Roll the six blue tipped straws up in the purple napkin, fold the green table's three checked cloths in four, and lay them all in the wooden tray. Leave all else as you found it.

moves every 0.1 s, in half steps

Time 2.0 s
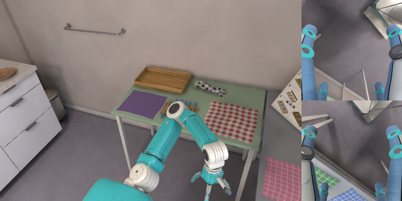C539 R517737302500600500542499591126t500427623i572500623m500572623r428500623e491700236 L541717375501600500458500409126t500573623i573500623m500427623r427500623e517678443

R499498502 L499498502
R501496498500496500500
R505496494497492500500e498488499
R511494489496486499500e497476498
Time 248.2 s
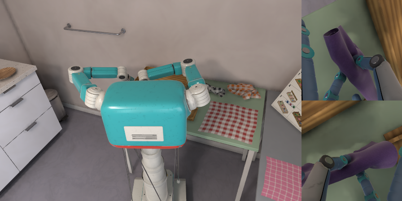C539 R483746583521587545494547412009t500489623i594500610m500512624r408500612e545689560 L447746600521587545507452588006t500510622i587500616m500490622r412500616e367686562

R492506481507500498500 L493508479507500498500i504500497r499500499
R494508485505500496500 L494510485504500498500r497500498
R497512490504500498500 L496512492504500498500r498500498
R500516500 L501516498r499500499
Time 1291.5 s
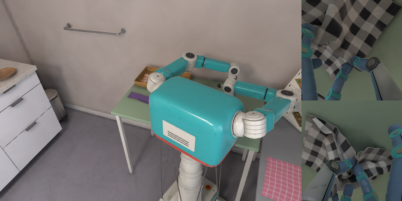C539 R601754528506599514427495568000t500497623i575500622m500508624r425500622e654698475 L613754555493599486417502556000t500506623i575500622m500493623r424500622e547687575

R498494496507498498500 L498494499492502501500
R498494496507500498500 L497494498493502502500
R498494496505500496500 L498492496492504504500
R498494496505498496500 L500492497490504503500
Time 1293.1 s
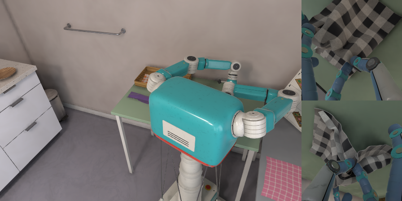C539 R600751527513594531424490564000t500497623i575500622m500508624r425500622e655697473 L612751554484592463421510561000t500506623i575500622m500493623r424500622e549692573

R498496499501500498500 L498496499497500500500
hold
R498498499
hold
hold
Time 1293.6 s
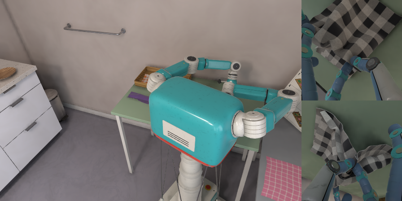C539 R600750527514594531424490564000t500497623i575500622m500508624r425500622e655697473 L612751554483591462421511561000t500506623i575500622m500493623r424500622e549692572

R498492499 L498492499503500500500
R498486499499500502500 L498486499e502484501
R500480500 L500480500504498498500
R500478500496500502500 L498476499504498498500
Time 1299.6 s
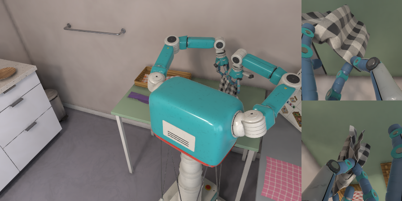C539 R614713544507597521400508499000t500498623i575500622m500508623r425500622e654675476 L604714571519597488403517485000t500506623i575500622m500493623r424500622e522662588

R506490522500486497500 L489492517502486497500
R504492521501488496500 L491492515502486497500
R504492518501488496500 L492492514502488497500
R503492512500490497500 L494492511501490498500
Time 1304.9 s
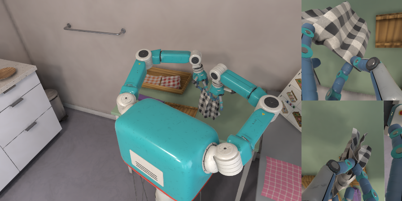C539 R576712507508597522401511487000t500498622i575500622m500508623r425500622e611674436 L562712534523597492406520474000t500506623i575500622m500493623r424500622e478661546

B501500520
R494496498500498500500 B501501529
L497498500 B501502536
B501503541
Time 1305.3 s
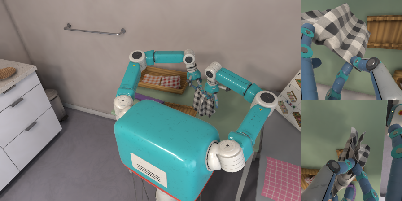C539 R568712513506597522403511477000t500498622i575500622m500508623r425500622e611674444 L552712538523597495408520466000t500506623i575500622m500493623r424500622e469661544

L497498500500498500500 B501504546
R498496499 B500506550
B500508554
B500510560
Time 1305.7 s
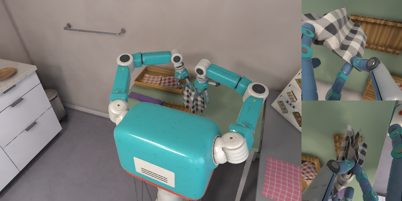C539 R554712523502597523408511462000t500498622i575500622m500508623r425500622e607674461 L534712545524597499416520450000t500506623i575500622m500493623r424500622e452661538

L499498502 B500512565
B500515567
R498498499 B499517569
B499520570
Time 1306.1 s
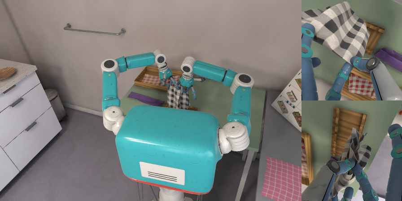C539 R534712532498597523418511444000t500498622i575500622m500508623r425500622e599674482 L510712549524597504428520434000t500506623i575500622m500493623r424500622e431661525

L500496497 B500523578
R496498499 B501526580
B501529578
B502532579
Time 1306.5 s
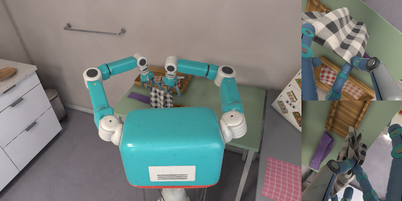C539 R511712536493597522432511427000t500498622i575500622m500508623r425500622e584674504 L484712548522597508444520420000t500506623i575500622m500494623r424500622e411661505

B504534581
B506538575
B507540563
B507543555
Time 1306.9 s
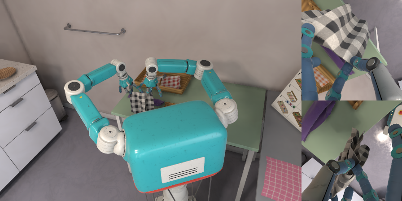C539 R478712536486597519458511410000t500498622i575500622m500508623r425500622e560674525 L449712539519597515471520406000t500506623i575500622m500494623r424500622e393661478

R503496500 B506546550
B504549548
B504551545
B504554540
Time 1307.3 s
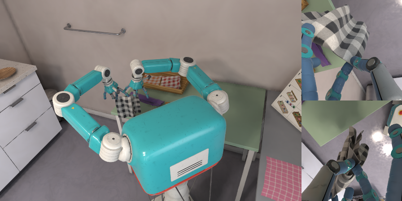C539 R457712531483597515477511403000t500498622i575500622m500508623r425500622e538674538 L427712528515597519491520402000t500506623i575500622m500494623r424500622e386661456

B503556534
B503558530
B502560524
B501562516
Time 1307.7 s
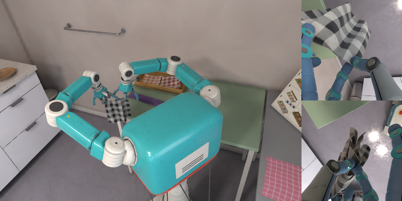C539 R443712526481597513491511401000t500498622i575500622m500508623r425500622e521674545 L414712519513597521504520402000t500506623i575500622m500494623r424500622e382661441

B501563515
L501496496500500500500 B501565510
L500498500 B500566498
B499567493
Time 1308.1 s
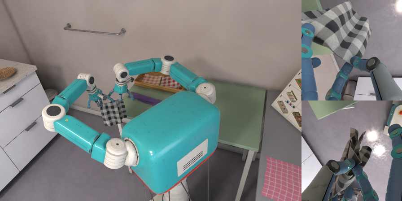C539 R436712524480597511497511401000t500498622i575500622m500508623r425500622e512674547 L408712515512597521511520403000t500506623i575500622m500494623r424500622e382661434

hold
B501567493
R501496498 B508566487
R498500503 B517566461
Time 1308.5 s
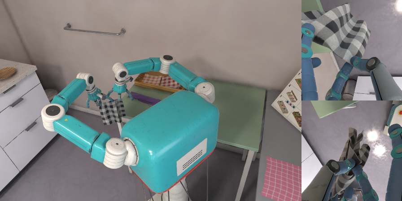C539 R434711526480597512498511401000t500498622i575500622m500508623r425500622e510674549 L406712517511597521511520403000t500506623i575500622m500494623r424500622e380661435

L499502507 B524565441
R505498504500502500500 B530563426
L503496500500502500500 B535559416
L500498503 B540556408
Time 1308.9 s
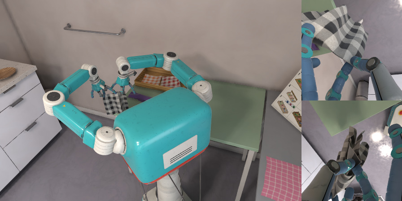C539 R439711546482597515483512402000t500498622i575500622m500508623r425500622e516674558 L410712541514597519496520402000t500506623i575500622m500494623r424500622e373661460

B545552400
R503500502 B548549397
B550544397
L503498500 B550540398
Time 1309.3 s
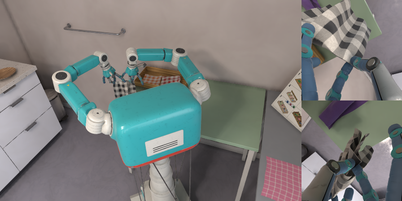C539 R452712571485597518464511408000t500498622i575500622m500508623r425500622e531674568 L422712572518597516477520405000t500506623i575500622m500494623r424500622e370661505

R502498501 B549536399
B548532403
B545529409
B540526417
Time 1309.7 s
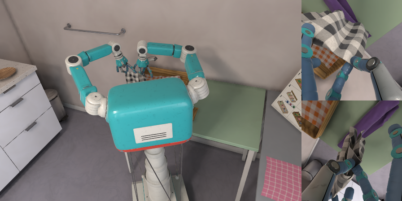C539 R471712597490597521443511419000t500498622i575500622m500508623r425500622e546674575 L443712605521597511455520413000t500506623i575500622m500494623r424500622e375661547

B535523425
B529521436
B523519446
B515518456
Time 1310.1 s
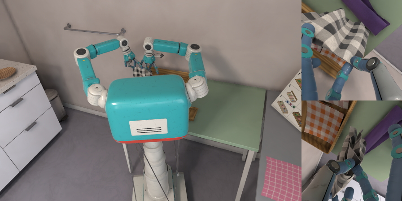C539 R481712606492597521436511424000t500498622i575500622m500508623r425500622e554674577 L453712617522597509447520417000t500506623i575500622m500494623r424500622e382661570

L499494494
L499494494
R495496496 L495496496
L496498499500498500500
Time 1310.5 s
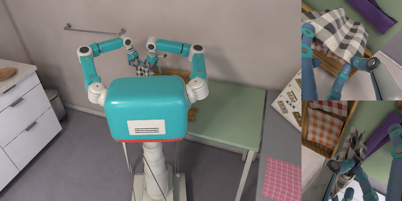C539 R487712606493597522431511428000t500498622i575500622m500508623r425500622e559674574 L459712619522597508442520421000t500506623i575500622m500494623r424500622e386661576

R500498500
hold
hold
hold
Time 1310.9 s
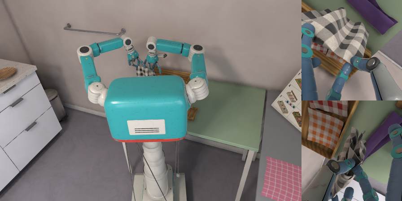C539 R487712606493597522431511428000t500498622i575500622m500508623r425500622e558674574 L459712619522597508443520420000t500506623i575500622m500494623r424500622e386661576

hold
B500500500
hold
hold
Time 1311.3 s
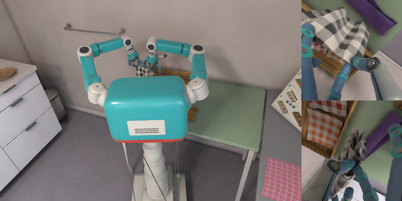C539 R487711605493597522431511428000t500498622i575500622m500508623r425500622e558674573 L459712618522597508443520420000t500506623i575500622m500494623r424500622e386661576

hold
hold
hold
hold
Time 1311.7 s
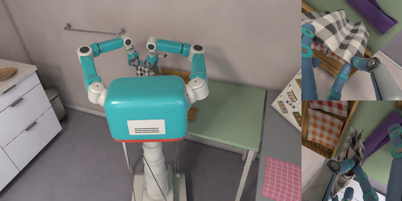C539 R487712606493597522431511428000t500498622i575500622m500508623r425500622e558674573 L460712619522597508443520420000t500506623i575500622m500494623r424500622e386661576

hold
hold
hold
hold
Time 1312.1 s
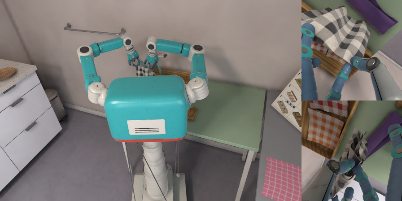C539 R487712607493597522431511428000t500498622i575500622m500508623r425500622e558674573 L460712619522597508443520420000t500506623i575500622m500494623r424500622e386661577

hold
hold
hold
hold
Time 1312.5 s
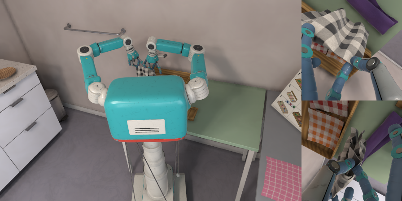C539 R487712607493597522431511428000t500498622i575500622m500508623r425500622e558674573 L460712619522597508443520420000t500506623i575500622m500494623r424500622e386661577

hold
hold
hold
hold
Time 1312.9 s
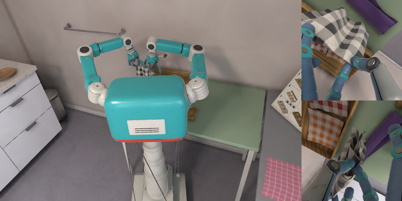C539 R487712607493597522431511428000t500498622i575500622m500508623r425500622e558674573 L460712619522597508443520420000t500506623i575500622m500494623r424500622e386661577

hold
hold
hold
hold
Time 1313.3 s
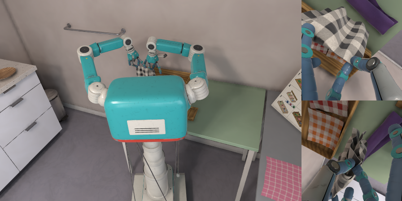C539 R487712607493597522431511428000t500498622i575500622m500508623r425500622e558674573 L460712619522597508443520420000t500506623i575500622m500494623r424500622e386661577

hold
hold
hold
hold
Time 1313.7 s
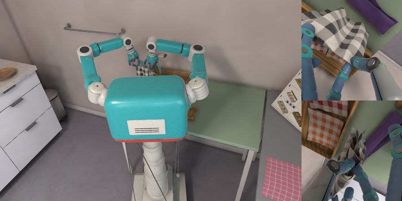C539 R487712607493597522431511428000t500498622i575500622m500508623r425500622e558674573 L460712619522597508443520420000t500506623i575500622m500494623r424500622e386661577

hold
hold
hold
hold
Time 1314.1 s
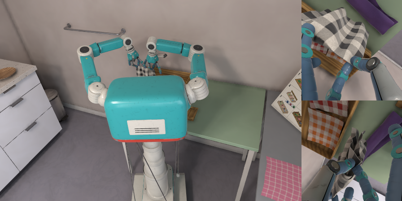C539 R487712607493597522431511428000t500498622i575500622m500508623r425500622e558674574 L459712619522597508443520420000t500506623i575500622m500494623r424500622e386661576

hold
hold
hold
hold
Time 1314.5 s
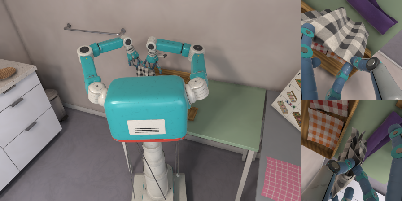C539 R487712607493597522431511428000t500498622i575500622m500508623r425500622e558674574 L459712619522597508443520420000t500506623i575500622m500494623r424500622e386661576

R502498504501500498500 L501498506
R503498512504500498500 L503498512503500500500
R503498522504500498500 L504498521507500498500
R505498529507500498500 L505498529508500496500
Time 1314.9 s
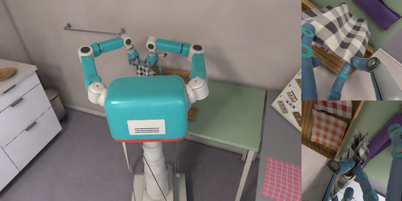C539 R487712611494597524431514429000t500498622i575500622m500508623r425500622e558674574 L460712623523597511443523421000t500506623i575500622m500494623r424500622e387662577

R507498533508500496500 L506498535508500496500
R507498536508500496500 L506498538508500496500
R508498539508500496500 L508498539510500497500
R508498539508500496500 L508498539510500497500
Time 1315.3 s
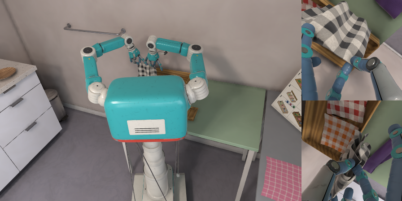C539 R489712619497595530432520430000t500498622i575500622m500508624r425500622e556673574 L462713632526595517444529423000t500506623i575500622m500494623r424500622e390664579

R506498538508500496500 L508498539510500497500
R506498538511500496500 L508498539510500497500
R508498539509502495500 L506498538508500496500
R508498539508502496500 L506500538508500496500
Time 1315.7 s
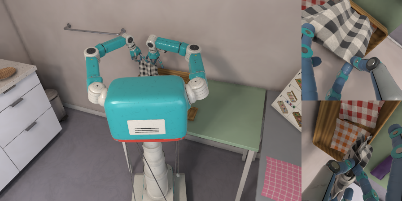C539 R491712627501594535432526431000t500498622i575500622m500508624r425500622e554673574 L464713640528594522444534424000t500506623i575500622m500494623r424500622e394666580

R506498538508500496500 L507500541511500496500e521502506
R507498536509500495500 L508498539511500496500e521504506
R509498537511500496500 L508498539510500497500
R509500537511500496500 L509502537510500497500
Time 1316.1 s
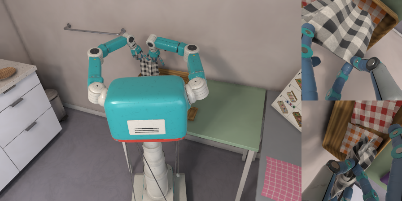C539 R493713637504591542433534434000t500498622i575500622m500508624r425500622e551673574 L466714650531591529445541427000t500506623i575500622m500494623r424500622e399668582

R512504537509500495500 L509502537511500496500
R512504537511500496500 L510504536512500494500
R513506535511500496500 L513506535512500494500
R514508534512500494500 L514508534512498494500
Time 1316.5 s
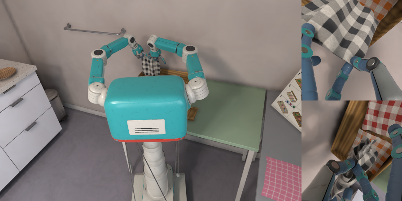C539 R496715646508587549435541436000t500498622i575500622m500508624r425500622e548675574 L469715659534587536447550431000t500506623i575500622m500494623r424500622e404671583

R516510532514500495500 L516510535514498495500
R516510532514500495500 L516510535514500495500
R517510533512500494500 L517510533514500495500
R516510532512500494500 L514510534514500495500
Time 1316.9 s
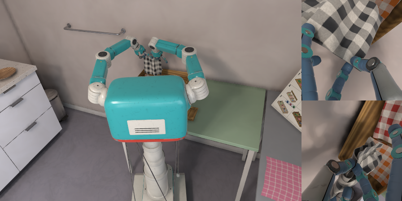C539 R499717653511583555436548440000t500498622i575500622m500508624r425500622e547677575 L472718666537582543449557435000t500506623i575500622m500494623r424500622e410676584

R516510532514500495500 L513510533512500494500
R516512532515500494500 L514510531513500493500
R514512528513500493500 L514510528515500494500
R512512524512500494500 L510512526514500495500
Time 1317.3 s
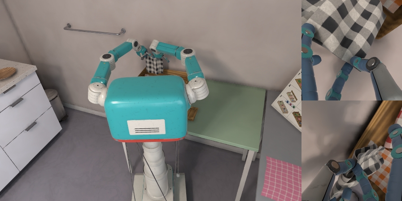C539 R503720661514576563439557445000t500498622i575500622m500508624r425500622e546680575 L475721673541576551452565441000t500506623i575500622m500494623r424500622e416681584

R510512520514500495500 L510512523514500495500
R511512519515500494500 L511512519515500494500
R509512517515500494500 L508512516513498493500
R506510515512500494500e496506499 L506512515513498493500
